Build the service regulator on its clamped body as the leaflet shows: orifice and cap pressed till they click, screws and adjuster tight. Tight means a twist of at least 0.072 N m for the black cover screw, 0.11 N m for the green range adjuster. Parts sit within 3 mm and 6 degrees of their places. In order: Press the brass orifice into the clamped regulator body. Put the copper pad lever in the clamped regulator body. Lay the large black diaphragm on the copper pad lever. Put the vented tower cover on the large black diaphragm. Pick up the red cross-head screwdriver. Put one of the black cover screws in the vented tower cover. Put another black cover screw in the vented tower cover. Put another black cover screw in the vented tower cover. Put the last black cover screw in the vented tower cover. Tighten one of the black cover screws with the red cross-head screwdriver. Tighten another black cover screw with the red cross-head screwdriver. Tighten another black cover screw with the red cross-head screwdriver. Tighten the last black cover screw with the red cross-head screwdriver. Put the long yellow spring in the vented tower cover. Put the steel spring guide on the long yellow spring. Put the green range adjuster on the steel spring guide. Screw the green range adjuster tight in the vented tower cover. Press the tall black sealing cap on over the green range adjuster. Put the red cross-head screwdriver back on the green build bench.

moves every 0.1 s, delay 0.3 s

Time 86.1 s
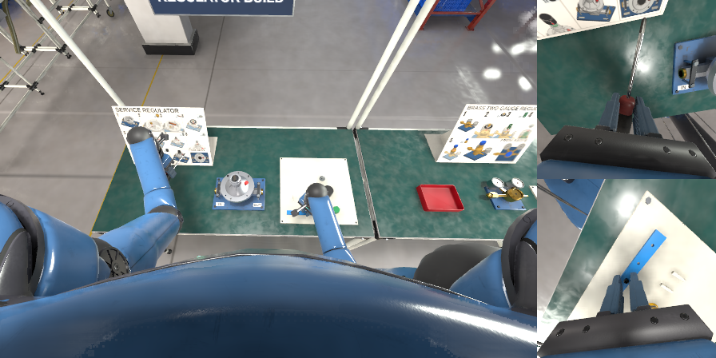C563 R545733321500600500431500573016e554651245 L395697354502600494592495462027e428640286

hold
R501500500500500500484
hold
hold
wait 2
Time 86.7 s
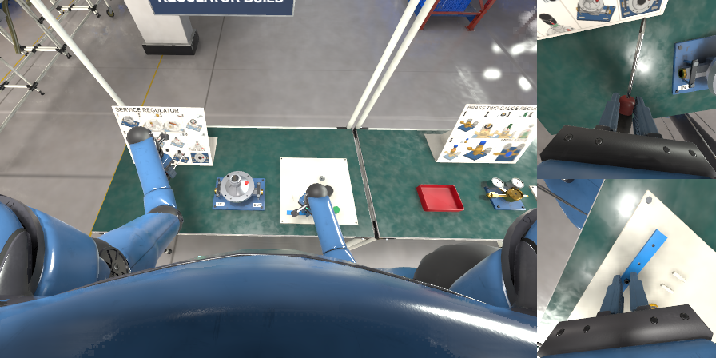C563 R545733321500600500431500573008e554651245 L395697354502600494592495462027e428640286

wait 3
R500488500
R497477500
R486472498500500501500
R474472497500500502500
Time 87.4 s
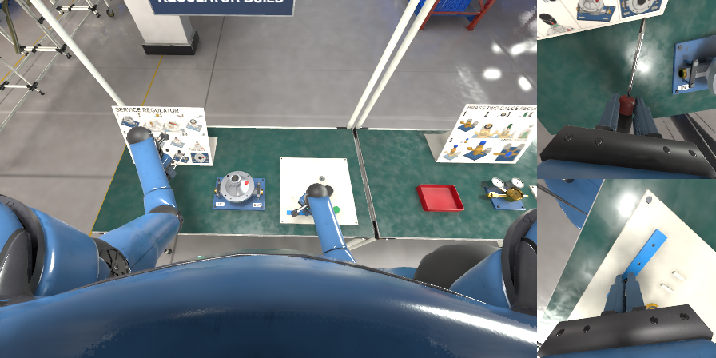C563 R545729322500600501431499573008e554651244 L395697354502600494592495462027e428640286

R462476498500500503500
R453482498
R450485498
R449487499500500502500
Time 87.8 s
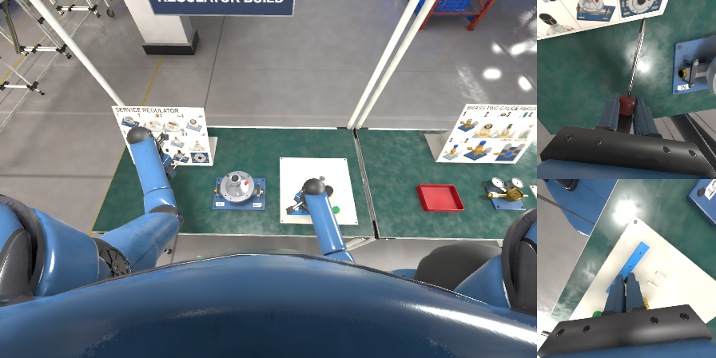C563 R534719321497600501431497573008e554651243 L395697354502600494592495462027e428640286

R448488501
R448489502
R449490504
R449490506
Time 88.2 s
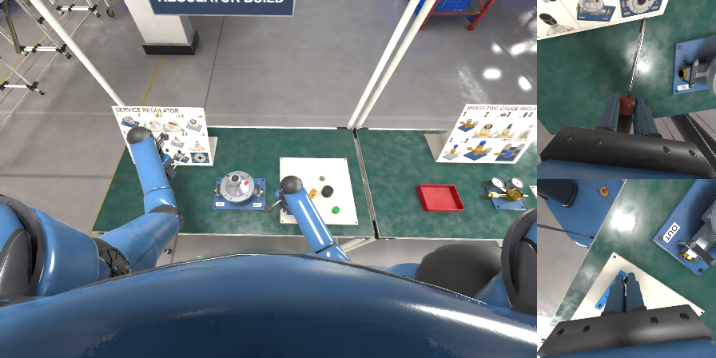C563 R512713321496600501431496573008e551651249 L395697354502600494592495462027e428640286

R449489508
R449489510
R450490512
R451490513499499500500
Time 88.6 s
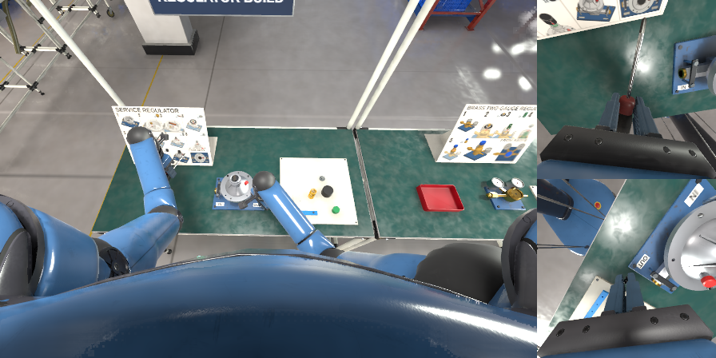C563 R489708323496600501432496573008e541649260 L395697354502600494592496462027e428640286

R452490515
R454491517500500499500
R461495516500500498500
R470499513500500498500
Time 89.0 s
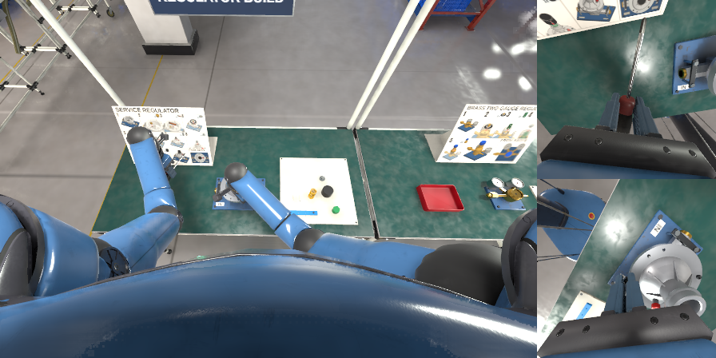C563 R467704329497600500431498572008e525641273 L395697354502600494592496462027e428640286

R483505508
R494509503500500499500
R499507500
R500502500
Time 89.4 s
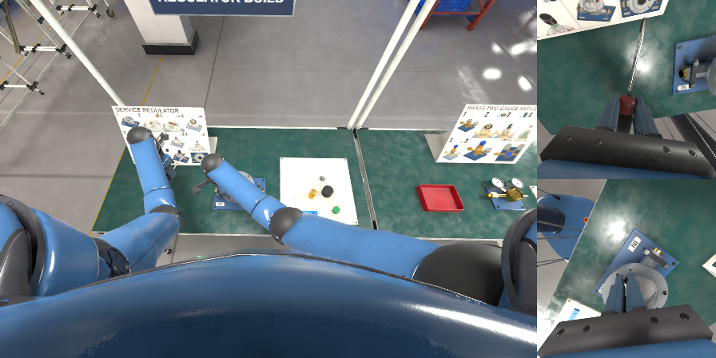C563 R454704335500600500431500572008e512631282 L395697354502600494592495462027e428640286

hold
hold
hold
R500506500
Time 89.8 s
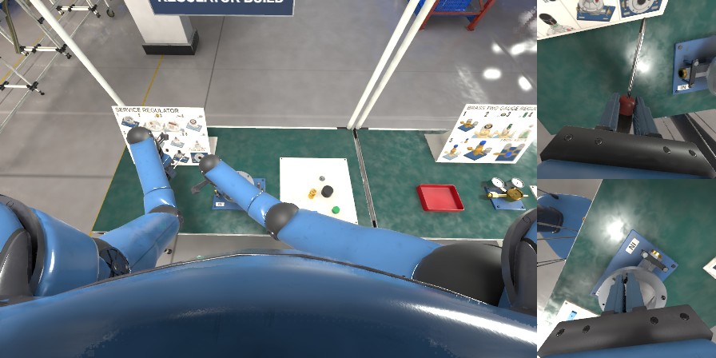C563 R453706336500600500431501572008e510630283 L395697354502600494592495462027e428640286

R501511500
R500510501501500501500
R500508501
R500507500
R500506500
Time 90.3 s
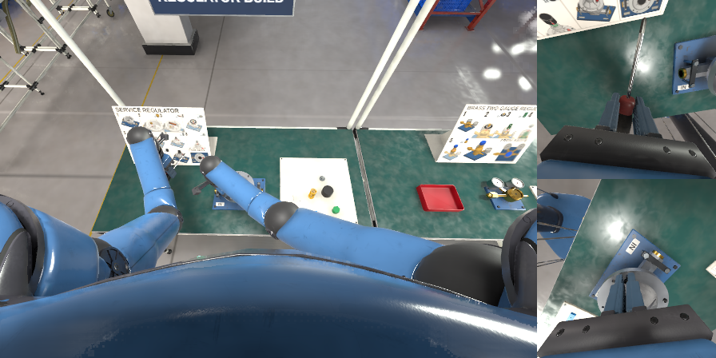C563 R453710336500600500431500572008e510629284 L395697354502600494592495462027e428640286

hold
R500501499
hold
hold
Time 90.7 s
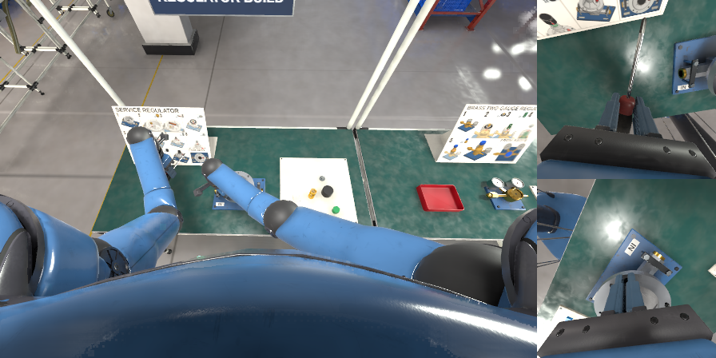C563 R453712336500600500431500572008e509628285 L395697354502600494592495462027e428640286

R500501499500500500515
R500501499500500500508
hold
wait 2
R500499500
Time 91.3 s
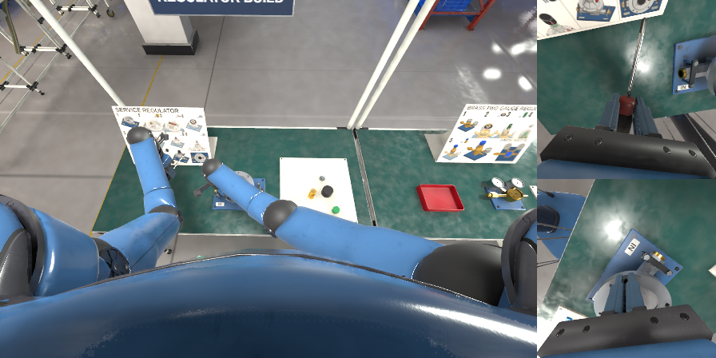C563 R453712336500600501431500572009e509628284 L395697354502600494592495462027e428640286

hold
hold
hold
hold
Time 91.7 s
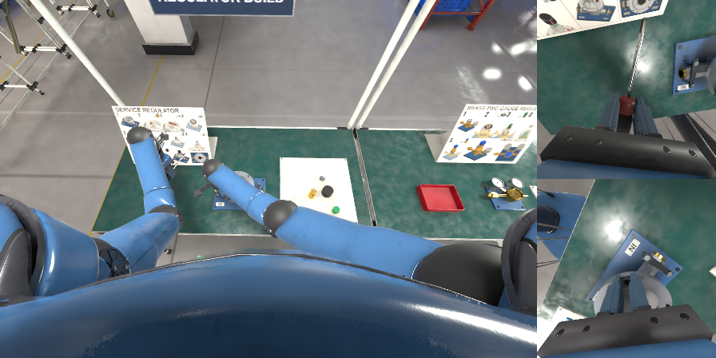C563 R453713336500600500431500572016e509628284 L395697354502600494592495462027e428640286

R500492500500499500500
R501485499500497500500
R505483497499492500500
R511484495499487500500
R520489491499484500500
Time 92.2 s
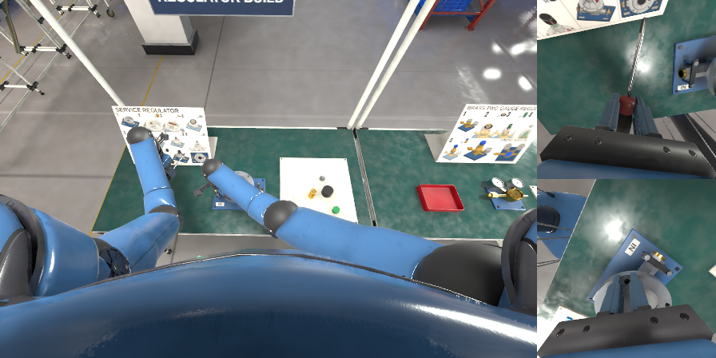C563 R453710336500600500430500572016e511630283 L395697354502600494592495462027e428640286

R528494487499482500500
R537499484499482500500
R544504483499482500500
R549507485500483500500
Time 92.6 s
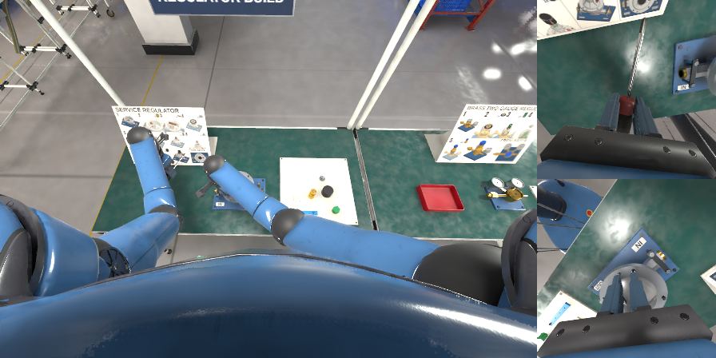C563 R460704333499600499417500556016e519637277 L395697354502600494592495462027e428640286

R550508488500485500500
R551509490500486499500
R551509492500486499500
R552509494500487500500
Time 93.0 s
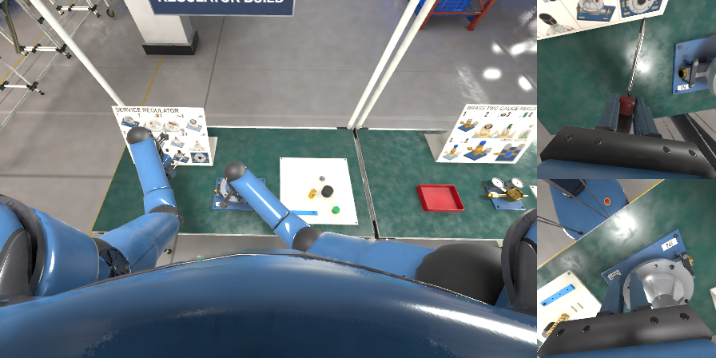C563 R482706325499600499404499529016e535646266 L395697354502600494592495462027e428640286

R552509496500488500500
R551510497500488499500
R551510498500488499500
R551509500501488500500
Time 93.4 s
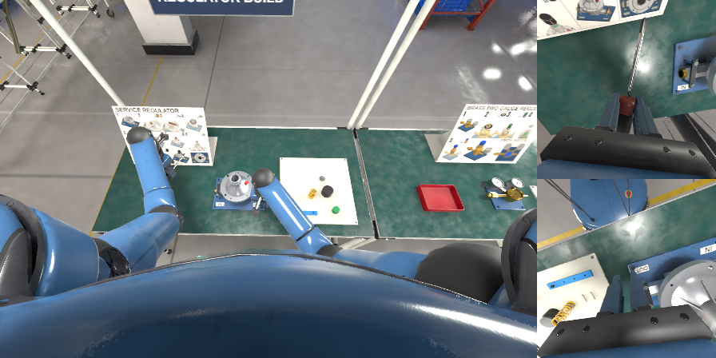C563 R502710323499600498401499512016e547650255 L395697354502600494592495462027e428640286

R551509500501488500500
R552510500501488499500
R551510500501488499500
R546510499501488499500
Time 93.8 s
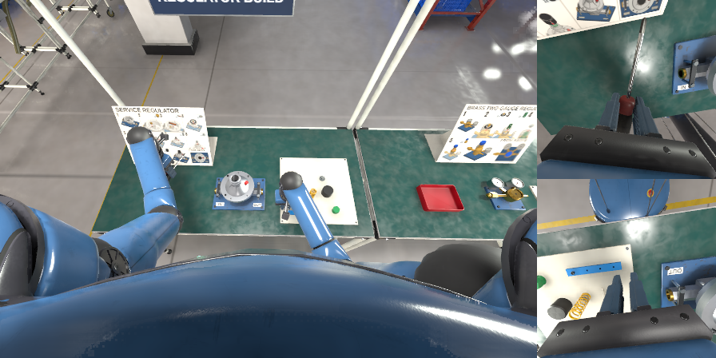C563 R525714322499600499400499493016e553651247 L395697354502600494592495462027e428640286

R540509499501488499500
R530507499501491499500
R519505499500495499500
R509503499500497499500
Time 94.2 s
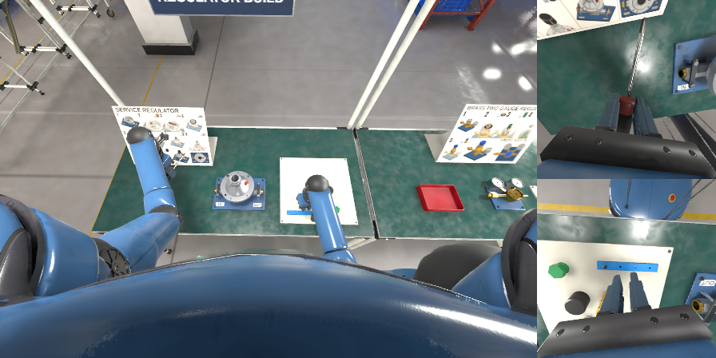C563 R546718321499600500403499475016e554651242 L395697354502600494592495462027e428640286

hold
hold
R500499500
hold
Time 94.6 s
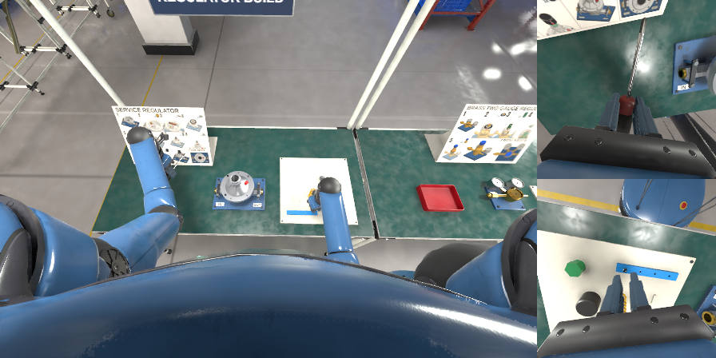C563 R553720321500600500406500467016e554651241 L395697354502600494592495462027e428640286

hold
hold
R501510501
R502520502
R502523501
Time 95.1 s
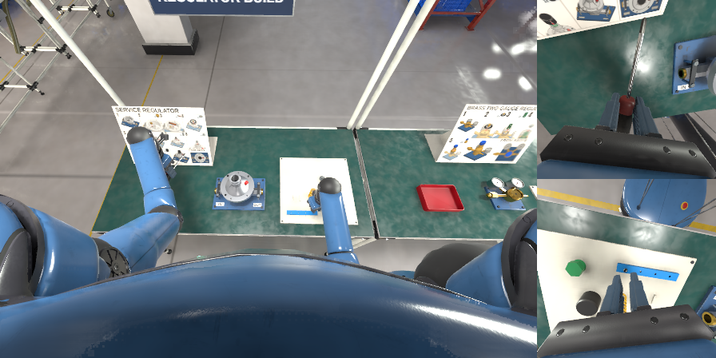C563 R553720321500600500406500467016e554651241 L395697354502600494592495462027e428640286

R501521501
R500516500
R500511500
hold
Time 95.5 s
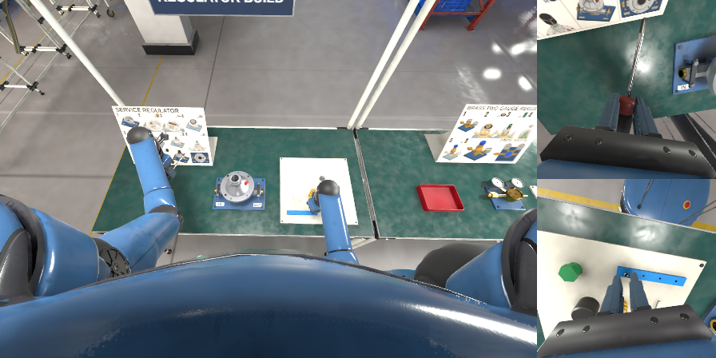C563 R554729321500600500406500467016e554651244 L395697354502600494592495462027e428640286

R500501499
hold
hold
R500500500
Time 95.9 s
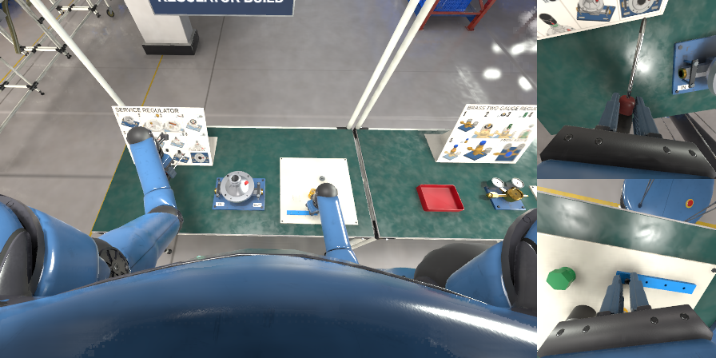C563 R554733321500600500406500467016e554651244 L395697354502600494592495462027e428640286

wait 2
R500499500500501500484
hold
R500500500500500500500
hold
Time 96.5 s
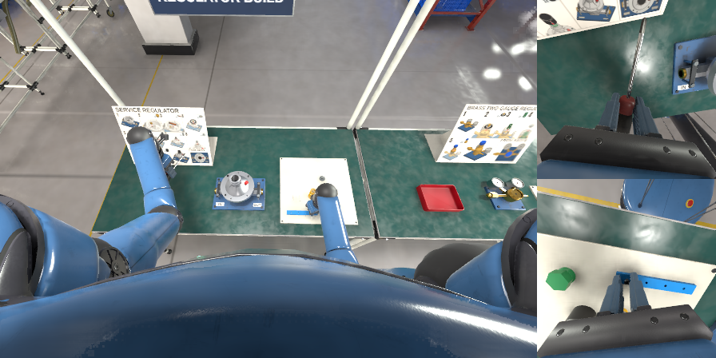C563 R554733321500600500405500468016e554651244 L395697354502600494592495462027e428640286

hold
hold
hold
hold
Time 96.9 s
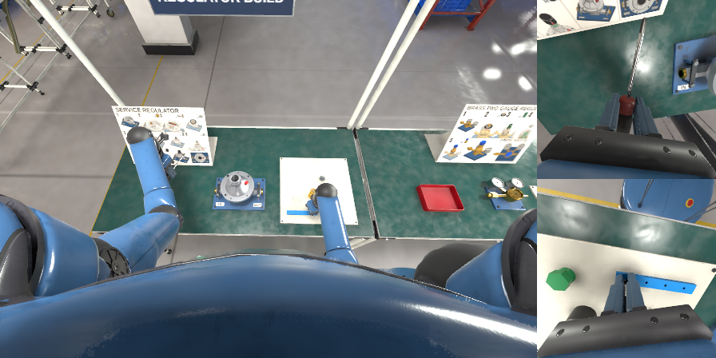C563 R554733321500600500405500468008e554651245 L395697354502600494592495462027e428640286

R500488500
R498474500500499500500
R490465501500496500500
R480461503500493500500
R469464505500493500500
R460470507499493500500
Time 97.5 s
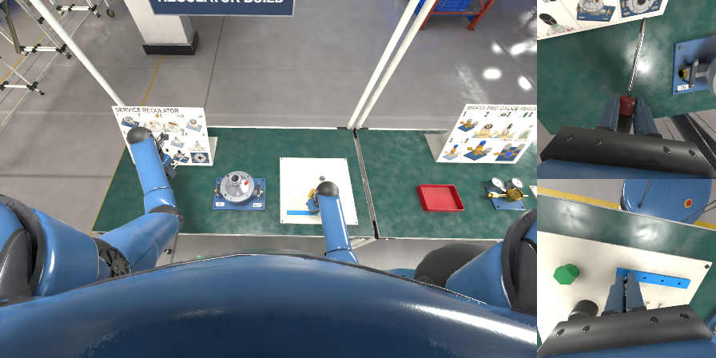C563 R552723322500600500406500465008e554651242 L395697354502600494592495462027e428640286

R455477508499493500500
R453481508499494500500
R451484509500495501500
R451487509500495501500
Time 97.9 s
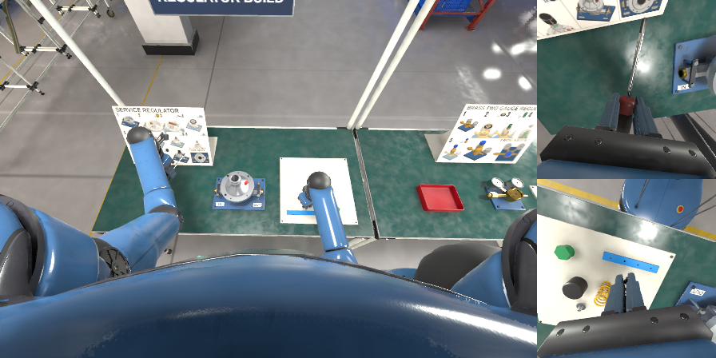C563 R538710324501600500410501456008e553651247 L395697354502600494592496462027e428640286

R450489508500495501500
R449491508500494501500
R449493508500494500500
R450495509500495500500
